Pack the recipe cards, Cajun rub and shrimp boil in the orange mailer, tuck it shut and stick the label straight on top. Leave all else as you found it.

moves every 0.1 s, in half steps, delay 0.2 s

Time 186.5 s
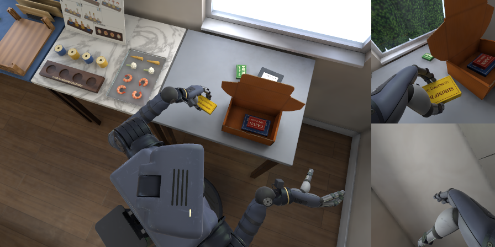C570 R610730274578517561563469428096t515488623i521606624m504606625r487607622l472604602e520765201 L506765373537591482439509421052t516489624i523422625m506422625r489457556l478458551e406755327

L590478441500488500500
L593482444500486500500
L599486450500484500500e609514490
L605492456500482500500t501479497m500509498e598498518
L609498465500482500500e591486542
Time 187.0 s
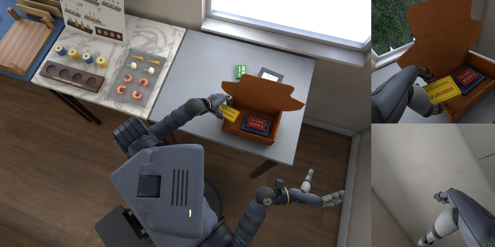C570 R610730274578517561563469428096t515488623i521606624m504606625r487607622l472604602e520765201 L531759358539591486448509415052t516489624i523422626m506422625r490457556l478458551e434765327

L606504474501484498500e588478551
L600508480498484499500e584470554
L582508489498486499500e570468546
L556506494500490500500e547474535
L529506498501494498500e524484523
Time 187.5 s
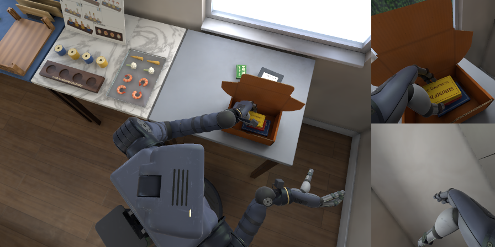C570 R610730274578518561563469428096t515488623i521606624m504606625r487607622l472604602e520765201 L559759351540591492462508408052t516489624i523422626m506422625r490457556l478458551e459761337

Le509494509
hold
hold
hold
L502510501
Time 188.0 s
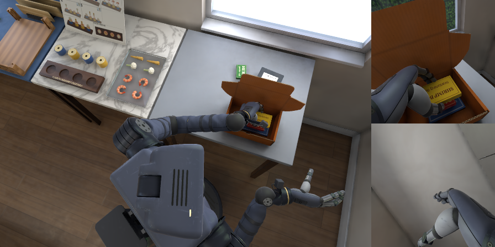C570 R610730274578517561563469428096t515488623i521606624m504606625r487607622l472604602e520766201 L565760351541591494466509407052t516489624i523422626m506422625r490457556l478458551e465757342

L503522502
L507538504
L510552506
L511558504
L506554501e487504495
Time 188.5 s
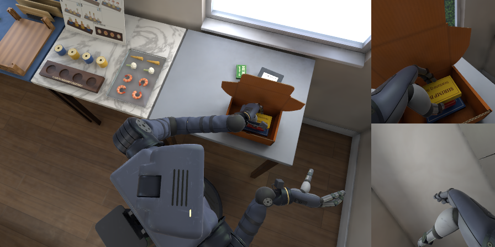C570 R610730274578517561563469428096t515488623i521606624m504606625r487607622l472604602e520765201 L566766351541591494465509407052t516489624i523422626m506422625r490457556l478458551e464758341

L502544501
L499534502
L500522500
L500510500
L500504500
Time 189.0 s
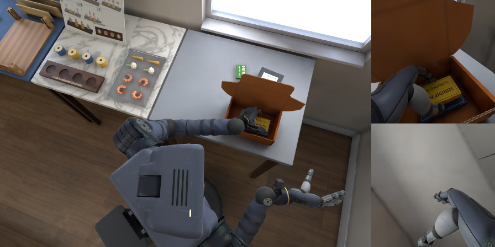C570 R610730274578517561563469428096t515488623i521606624m504606625r487607622l472604602e520765201 L567778352541591494465509407052t516489624i523422626m506422625r490457556l478458551e461759339

hold
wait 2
Ri501500500r500492501l500499501
Ri502500500m501500500r500462496l502480507
Ri502500500m502500500r502437471l505448498
Rm502500500r502448450l507438471
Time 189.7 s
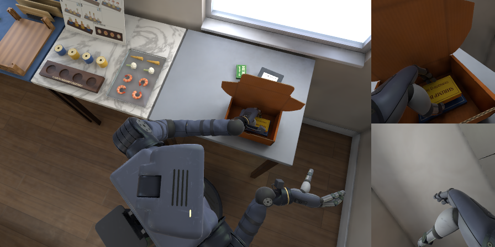C570 R610730274578517561563469428096t515488623i522605624m504606625r487601622l472603603e520765201 L567779352541591494465509407052t517489624i523422626m506422625r490457556l478458551e460759339

Rr502475452l505460452
Rr501496474l502488464
Rl500501483
Lt500480497
R500502509499496502500r500500499 Lt500490499i500505499m500504499
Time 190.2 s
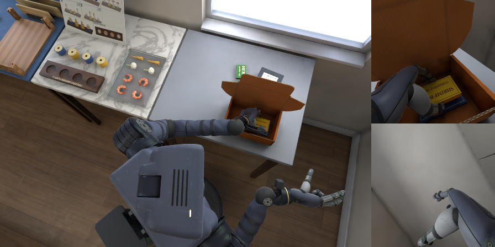C570 R610730274578517561563469428096t515488623i523606624m506606625r490540568l479539564e520765201 L567779352541591494465509407052t517489624i523422626m506422625r490457556l478458551e460759339

R499506522498490503500l500500499 Lt501500500i500501500m500501500
R500512546494482506500 Lt500501500i500498500m500498500
R501520572490470510500 Lt500502500i500497500m500497500
R502526591489462512500e561492502 L500492500t500503500i500496500m500496500
R503526598488456514500e577488502 L500482500t499507500i500492500m500491500r500501502l500501501
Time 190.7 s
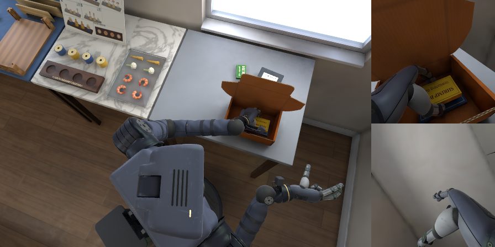C570 R610731279573520566568470434096t515488623i523606624m506606625r490540567l478539560e522765202 L567779352541591494465509407056t517491624i523420626m506421625r490457556l478458551e460759339

R505526601487454516500e586482507 L498464499t499514500i500485500m500484500r500500504l501503503
R506524604485454515500e592476515 L494442494t499518499i500480499m500478500r500501504l501502505
R507522607485454515500e599468523 L486428492507500499500i500484499m500483500r500503504
R507522611484454516500e604462531 L479424488520502497500t499506499r500502504l500500502
R506522613486454517500e603454541 L473420487532504495500r500501504l500500502
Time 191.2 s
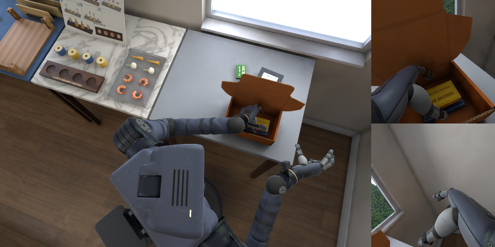C570 R609739309536538585593474472096t515488623i523606624m506606625r490540567l478539560e542762205 L566770351542591494466510407095t516509624i523399625m506399626r490458560l479461555e462759340

R505522615484452516500 L469414485542508491500
R499522616484452516500 L467406489547510490500r500500502l501500502e491486532
R496522614483454518500 L471396495549508491500r500500502e501478539
R492520608484458516500 L478392506547506490500l500500502e513474539
R493516595487462516500 L489392516545502489500e518472538
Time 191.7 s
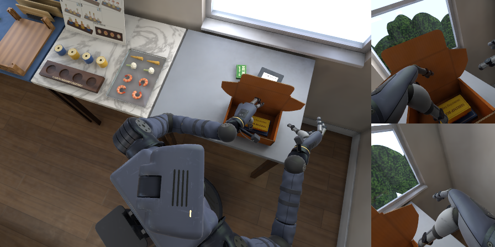C570 R608746339492552585598488516096t515488623i523606624m506606625r490540567l478539560e567750217 L559746349548585523462543418096t515512623i523396625m506394626r490460565l479461558e461756345

R494512568491470511500 L496406532548496488500l500500501e514468540
R497506537494482506500 L505424549550492489500e506468542
R496504516 L511452563550488489500e489470544
L514480574550488489500
L511502570542492491500
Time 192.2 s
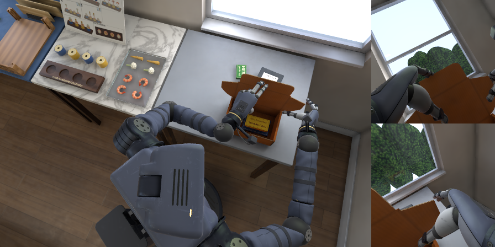C570 R605750357466557575591499541096t515488623i523606624m506606625r490540567l478539560e580735233 L557722357553565554468575441096t515512623i523396625m506394626r490460566l478461559e464749356

R500500500 L509510553528496495500
L506508531515498497500
L502504513
hold
hold
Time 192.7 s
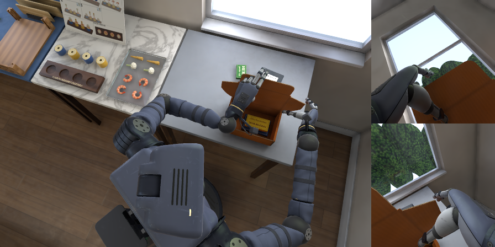C570 R605750358466557574591500542096t515488623i523606624m506606625r490540567l478539560e580735234 L560720373552541575477591467096t515512623i523396625m506394626r490460566l478461559e458744363

hold
L500506500
L502514501
L502524501
L500530500
L494530490
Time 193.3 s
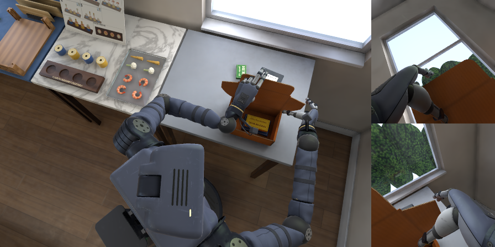C570 R605750358466557574591500542096t515488623i523606624m506606625r490540567l478539560e580735234 L560722373552541575476591467096t515512623i523396625m506394626r490460566l478461559e457744363

L489528478
L487526465e495512488
L485528462e496512486
L486534463i500507503
L488540464i500510504
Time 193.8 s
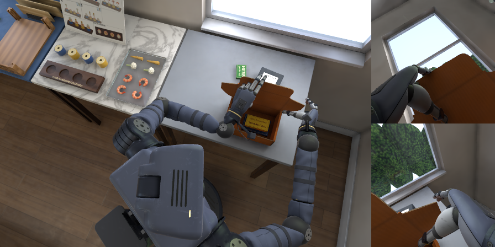C570 R605749358466557575591500542096t515488623i523606624m506606625r490540567l478539560e580735234 L558727370553540575477592467096t515512623i524389622m506394626r490460566l478461559e455747360

L488546468i499515506
L490552474i499519508
L491562483i498523509
L492568493i498527510m500503500
L494558499i498519506m500501500
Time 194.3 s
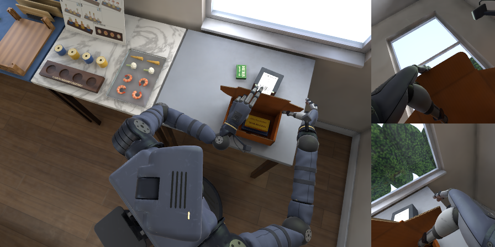C570 R605749357466557575591499542096t515488623i523606624m506606625r490540567l478539560e580735234 L554733358554538575479592468096t515512623i525380618m506392625r490460566l478461559e454751355

L494550499e489504496
L496550503i499505501
L500548509i499504501
L502536513i499503501
Li498503501
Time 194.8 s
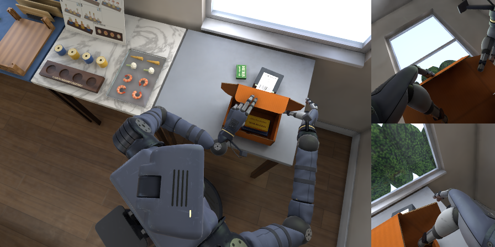C570 R605749358466557575591500542096t515488623i523606624m506606625r490540567l478539560e580735234 L553747357553540575477592467096t515512623i524401626m506394625r490460566l478461559e450754352

L499488502i498502501
L497458496i499501500
L499434502i499500500e510490515
L500424509495498497500i500498499e515486518
L492428514485496489500i500496499e513492510
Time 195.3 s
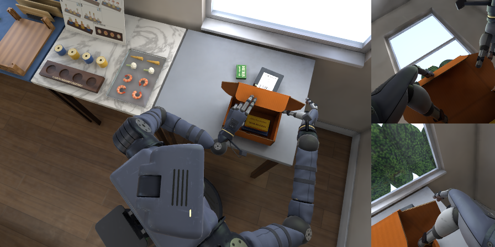C570 R605750358466557574591500542096t515488623i523606624m506606625r490540567l478539560e580735234 L553747358553541575477591467096t515512623i523400626m506394625r490460566l478461559e450754352

L481438517475494484500i501495498e506498501
L466448520466492479500i501494498
L450458527460490473500
L440474542458490472500
L434490557456490473500e448498507
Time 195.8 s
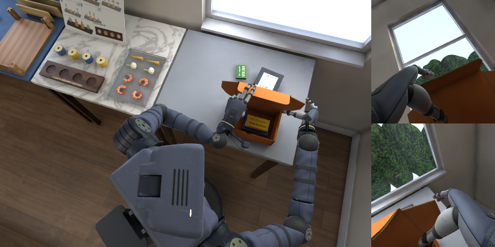C570 R605750358466557574591500542096t515488623i523606624m506606625r490540567l478539560e580735234 L550731361554546571485588454096t515512623i523399626m506394625r490460566l478461559e452752354

L434506569456488473500e436492512
L438522573456486473500e430492507
L448540572456486473500i500497499e432494499
L460550567457484474500e443500491
L475556553457482474500e466508479
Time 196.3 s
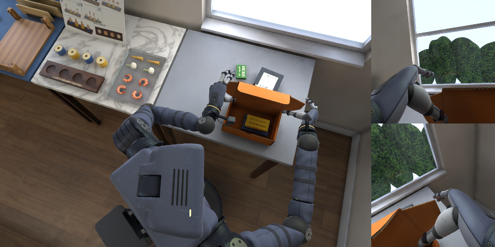C570 R605750358466557574591500542096t515488623i523606624m506606625r490540567l478539560e580735234 L532729376562557553514559421096t515512623i523398625m506394625r490460566l478461559e437752355

L491560536456482473500e486516472
L505558516457484474500
L515552502463486477500
L515538494473490483500
L511522492484494489500
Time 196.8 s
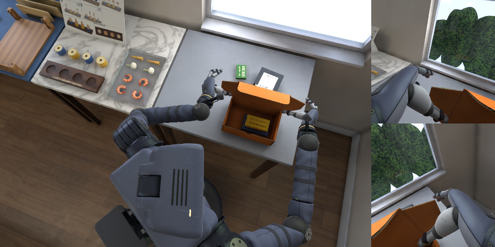C570 R605750358466557574591500542096t515488623i523606624m506606625r490540567l478539560e580735234 L527744387571559539536517408096t515512623i523396625m506394625r490460566l478461559e429754350

L505510496491496495500
hold
L500500500500500500500
hold
L501498498
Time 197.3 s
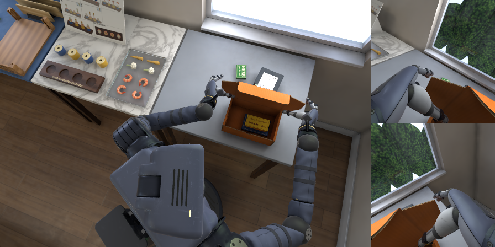C570 R605750358466557574591500542096t515488623i523606624m506606625r490540567l478539560e580735234 L530750386574557535543500410096t515512623i523396625m506394625r490460566l478461559e432758344

R493500496 L504498493
R485500494 L506500485
R476502486 L509500475e512506495
R470502481 L511500465e517508491
R468502475 L509500459e513510484
R470500472 L506500457
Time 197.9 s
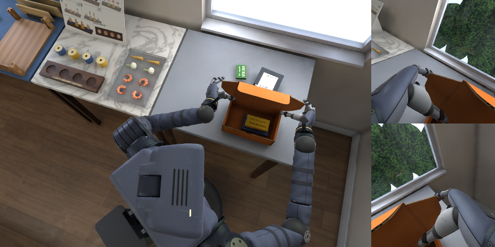C570 R601750356466558574591500542096t515488623i523606624m506606625r490540567l478539560e579736232 L531750382574557535542500409096t515512623i523396625m506394625r490460566l478461559e434759343

R467502468i501498501 L502502455i501500500
R464502471 L503504454i502502501
R460502473500496500500i502493503 L508502452i502504502
R458502477500494500500i502491503 L510502453500504500500i502505502
R459504479500490500500i502493503 L511502456500508500500e509504489
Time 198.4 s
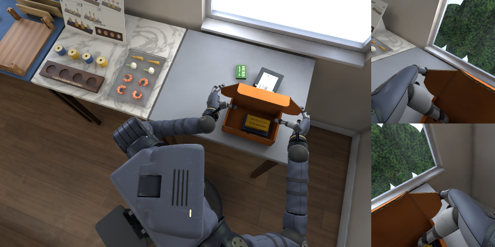C570 R594750347467557575591500541096t515488623i523611622m506606625r490540567l478539560e577740224 L532750371574557535543500410096t515512623i523391623m506394625r490460566l478461559e436761338

R461502480500486500500i501495502 L513502459499512502500i501504501
R459500484500480500500i501497501 L516502463499518502500
R460500489500474500500 L519500465500524500500i500502501
R465500497500474500500 L523500471500526500500
R472500501500476500500i501500500 L523500479500526500500
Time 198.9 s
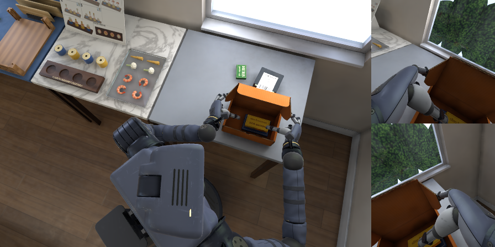C570 R584751342458557570586500551096t515488623i524603625m506606625r490540567l478539560e577741216 L536751360577558527534500406096t515512623i524394624m506394625r490460566l478461559e438763335

R492500502500478500500i500501500 L510500494500522500500e479486529
R517500503500482500500i500502499 L491500511500518500500i501505502
R549498502500484500500 L466498532500516500500
R572496501497482501500i500502499 L451496546500518500500
R574490516497480501500 L456494558498522499500e407434567
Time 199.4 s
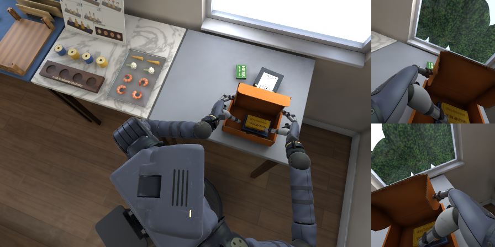C570 R582751341445557561574500567096t515488623i524603625m506606625r490540567l478539560e582734215 L537751358581557512515500401096t515512623i524394624m506394625r490460566l478461559e433760340

R560484536496478503500 L474488563496524500500e426424575
R538482555495476504500i500501500 L501482567493524501500i500498499e462428573
R521478565494478506500 L525478566491522500500i499497499e492440564
R509484553495484504500 L529482551493516501500
R505488532496490503500 L519486531496510500500i500496499
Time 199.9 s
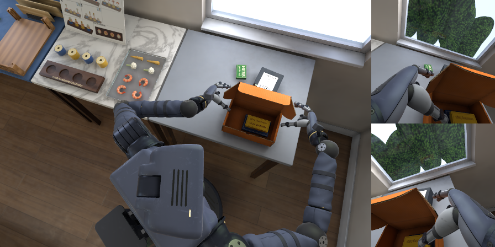C570 R596747349433557547560504580096t515488623i524606624m506606625r490540567l478539560e588725229 L531747373582557493495496400096t515512623i524398626m506394625r490460566l478461559e414744356

R502494513 L508492511
L502496501500502500500
hold
hold
hold
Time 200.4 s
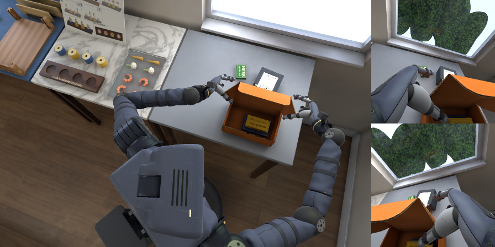C570 R597745355429557542554507584096t515488623i524606624m506606625r490540567l478539560e587722242 L535745378581557486488493401096t515512623i524395625m506394625r490460566l478461559e415738363

hold
R491500500 L507500495
R479500500 L518500489
R465500501500502500500 L531500481500502500500
R455500502 L540498474
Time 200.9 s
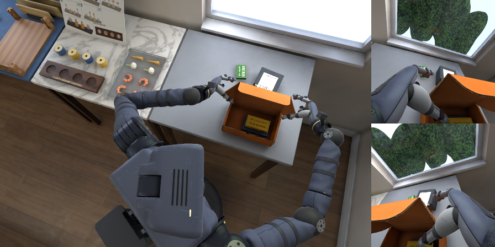C570 R596745356429557542555507583096t515488623i524606624m506606625r490540567l478539560e587722241 L536745378581557486488493401096t515512623i524396625m506394625r490460566l478461559e416738363

R452500503 L541500472
R457500503e502500488 L538500473
R464502498503500499500 L530500475503500499500
R474504493505500498500 L518502476e521512491
R480510482509500496500r500501500 L506508473506500497500e502510488
